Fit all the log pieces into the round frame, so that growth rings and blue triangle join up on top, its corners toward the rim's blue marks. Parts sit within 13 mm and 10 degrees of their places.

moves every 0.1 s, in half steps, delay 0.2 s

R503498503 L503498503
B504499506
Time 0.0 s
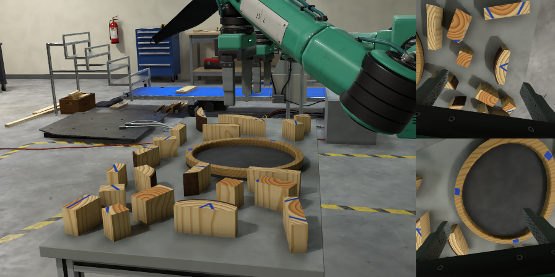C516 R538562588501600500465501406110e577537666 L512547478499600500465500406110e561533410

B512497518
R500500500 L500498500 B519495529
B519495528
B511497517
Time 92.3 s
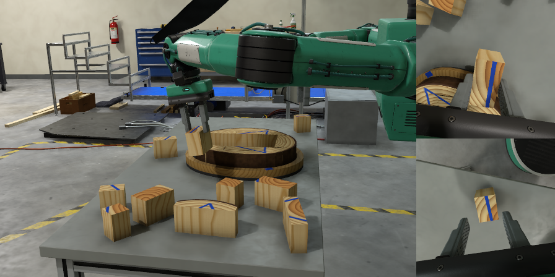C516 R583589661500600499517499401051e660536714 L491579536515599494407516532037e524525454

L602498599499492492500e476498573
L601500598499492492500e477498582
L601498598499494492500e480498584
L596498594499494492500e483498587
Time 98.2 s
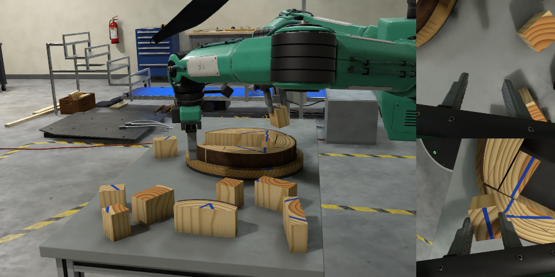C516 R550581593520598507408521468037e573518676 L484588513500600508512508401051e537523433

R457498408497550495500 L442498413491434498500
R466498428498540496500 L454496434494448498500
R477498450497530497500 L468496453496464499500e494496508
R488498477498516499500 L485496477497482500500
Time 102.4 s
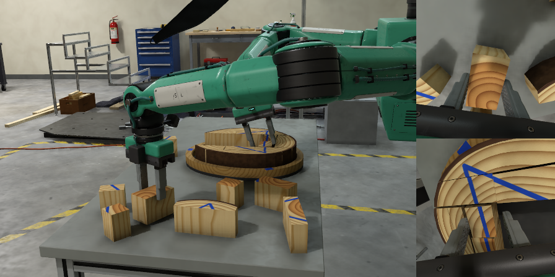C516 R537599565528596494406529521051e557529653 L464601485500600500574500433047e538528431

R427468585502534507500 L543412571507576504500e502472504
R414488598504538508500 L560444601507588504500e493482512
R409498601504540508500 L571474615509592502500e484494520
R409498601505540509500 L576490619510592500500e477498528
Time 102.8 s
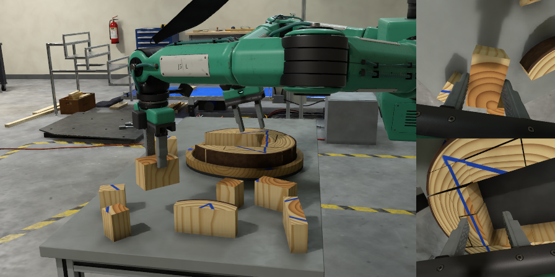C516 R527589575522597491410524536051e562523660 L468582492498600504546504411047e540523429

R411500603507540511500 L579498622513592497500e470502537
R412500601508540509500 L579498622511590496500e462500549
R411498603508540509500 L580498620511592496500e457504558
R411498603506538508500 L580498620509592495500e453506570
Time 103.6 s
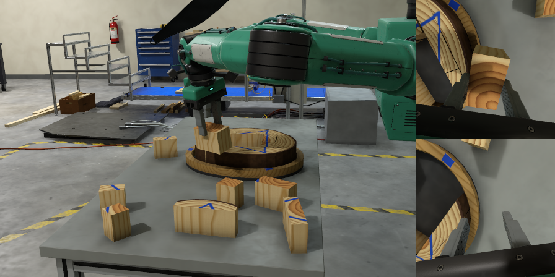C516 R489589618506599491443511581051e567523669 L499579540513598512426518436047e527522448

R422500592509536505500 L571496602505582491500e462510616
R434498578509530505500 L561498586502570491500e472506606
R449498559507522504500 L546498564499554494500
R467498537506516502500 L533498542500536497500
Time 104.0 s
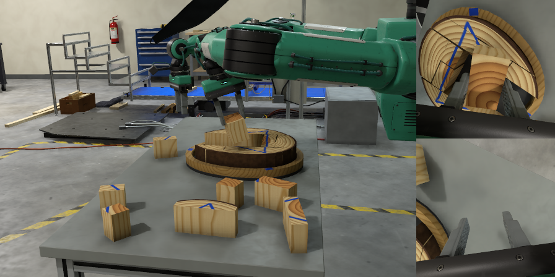C516 R471590639501600496467504594051e562526661 L515579563525597502403525493047e519523470

R487498515 L518498520501516498500
hold
hold
L501498498500500500500
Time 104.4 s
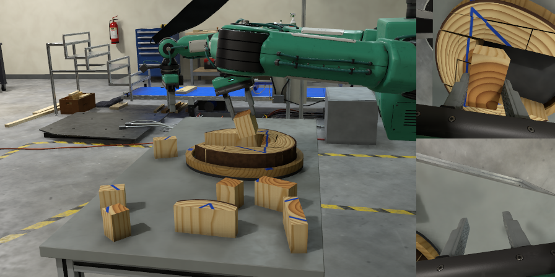C516 R463589648500600500479500598051e557529651 L522579573527596494406528520047e516523484

hold
hold
R505498497
R507498495
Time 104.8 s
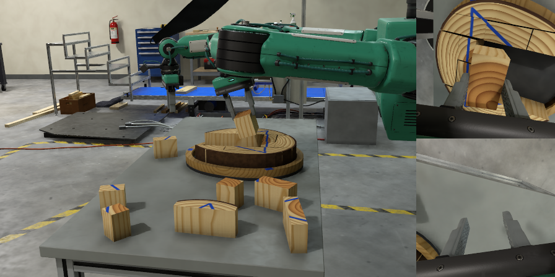C516 R463589648500600500479500598051e557529652 L522579573527596494406528520047e516523483

hold
hold
hold
L503508500502502501500
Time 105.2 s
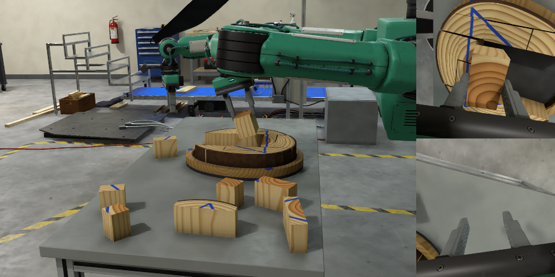C516 R463589647500600500479500598051e557529652 L522579573527596494406528520047e516523483

L503520500
L501540498500502503500
L501556498
L503562500500500500500
L503556500e496530507
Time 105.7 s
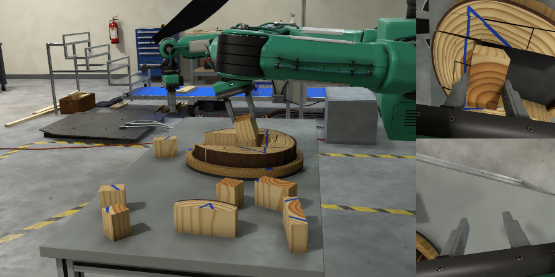C516 R463589647500600500479500598051e557529652 L522584573526596495406527521047e516525483

L505542497e499516502
L509526495e500512497
L514516493
L514510493
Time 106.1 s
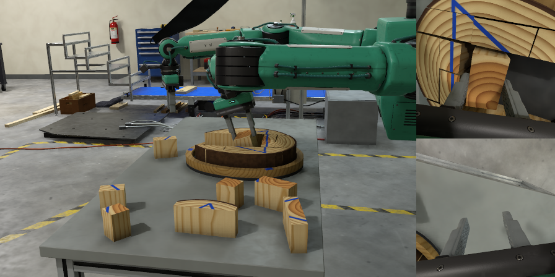C516 R463590647500600500479500598051e557529652 L522596573526596494406527521047e515531484

L509508495
L504506498
hold
hold
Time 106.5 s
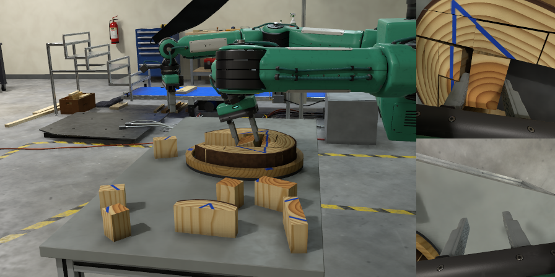C516 R463589647500600500479500598051e557529652 L524599572526596495406527521047e515533483

hold
hold
L501500498
hold
hold
L503498500
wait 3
L501498498500500500514
hold
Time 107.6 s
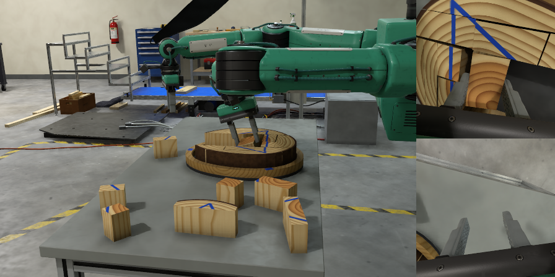C516 R463590647500600500479500598051e557529652 L524599572526596494406527521047e515533483

hold
hold
L502492501
L503476500
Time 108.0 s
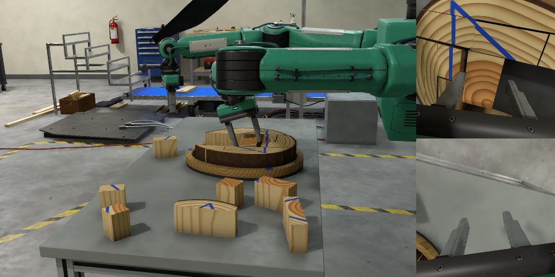C516 R463589647500600500479500598051e557529652 L524599571526596494406527521062e515533483

L500458487500502503500
L493446461502506504500
L487448430502510507500
L482468400502514510500e524478408
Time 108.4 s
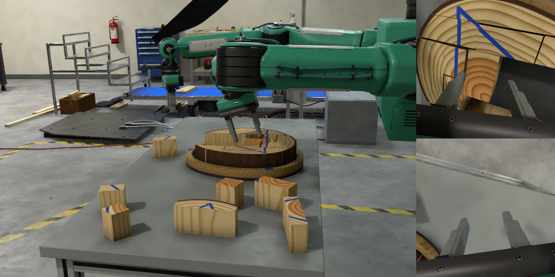C516 R463590647500600500479500598051e557529652 L524594570525597494406526522061e516531481

L477488383503516513500e532488394
L475498376503516513500e540502388
L475498376504516511500e549508387
L475498376504516511500e557506389
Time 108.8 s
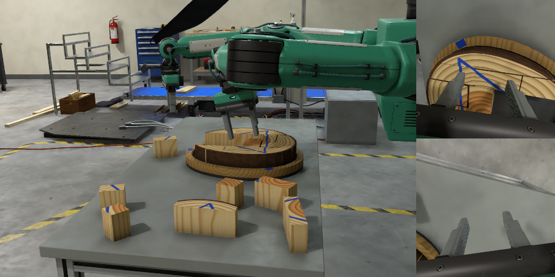C516 R463589647500600500479500598051e557529652 L519588549517598495407518532061e520526463

L475498376505516512500e567506390
L475500379505516512500
L477500383504516511500
L479500393502516510500
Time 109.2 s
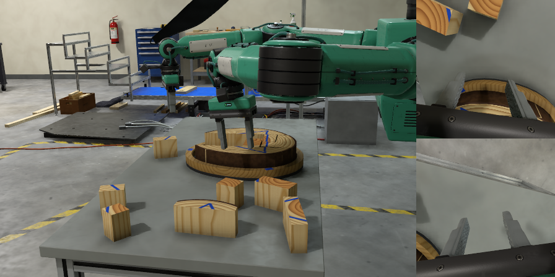C516 R463589647500600500479500598051e557529652 L513588523508600497410509543061e532528438

L482498408502512510500
L487498430502510507500
L491498454502506504500
L497498479500504503500
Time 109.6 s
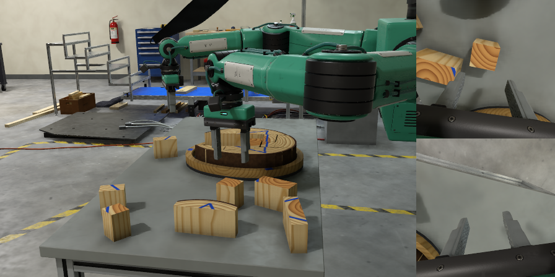C516 R463589647500600500479500598051e557530652 L508588501501600500415501552061e548531420

hold
hold
hold
hold
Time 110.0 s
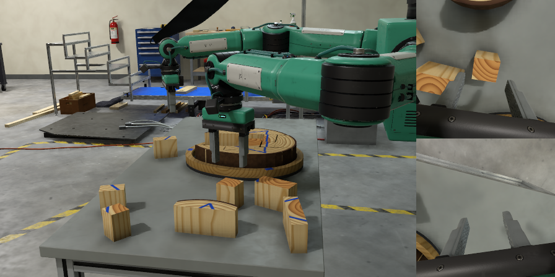C516 R463589647500600500479500598051e557530652 L507589497500600500416500554061e553533416

L503496503
hold
hold
L503498503
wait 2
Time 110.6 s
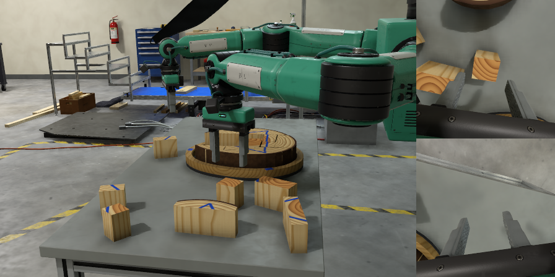C516 R463589647500600500479500598051e557530652 L507588497500600500416500554061e553532416

L503514503500498500506
L503532503
L502542501e495504503
L502544501
L503540500
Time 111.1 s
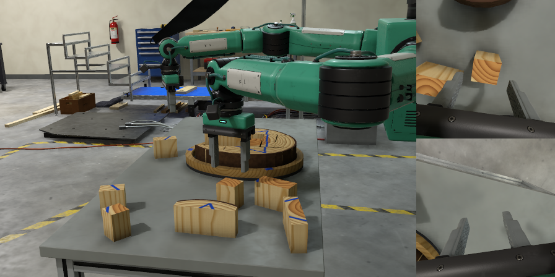C516 R463589647500600500479500598051e557530652 L508593498500600500416500554067e553533416

L504534501
L503522503
L502514501
L502506501
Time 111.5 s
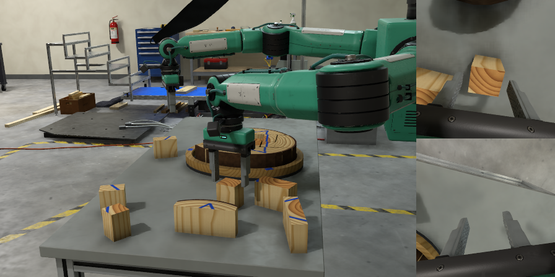C516 R463589647500600500479500598051e557530652 L508601498500600500416500554067e552535416

hold
hold
L503498500499500502460
L503498500499500502460
L502498501500500500460
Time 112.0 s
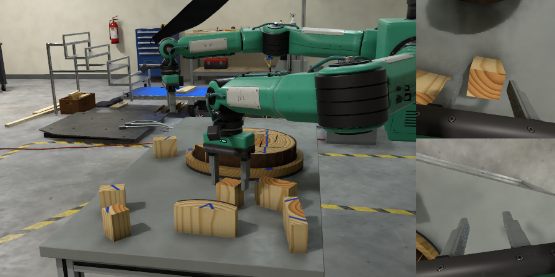C516 R463589647500600500479500598051e557530652 L507603498500600500416500554067e552535416

L503498503500500500490
L503494503500500500490
L502478501500500500490
L502456501
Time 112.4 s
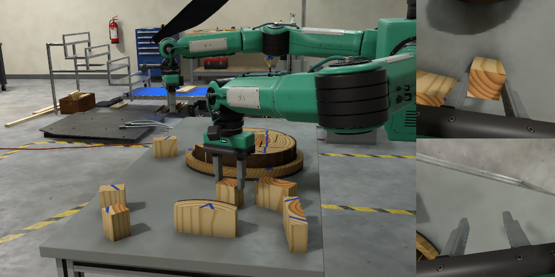C516 R463589647500600500479500598051e557530652 L507603497500600500416500554047e552536416

L505428507498496499500
L506408518497494495500
L512408549495492493500e457462540
L518426582494490492500e434458565
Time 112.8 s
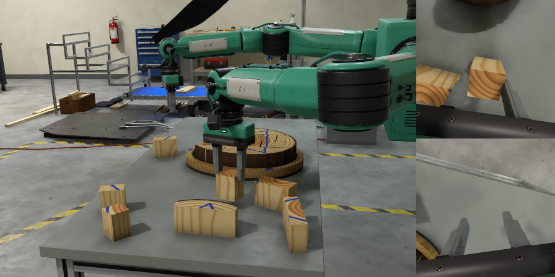C516 R463589647500600500479500598051e557530652 L508595498500600500415500553047e552534416

L523456607495488491500e422466583
L526482617495486491500e419476596
L528494621496486492500e422482604
L529496622496488492500e429486605
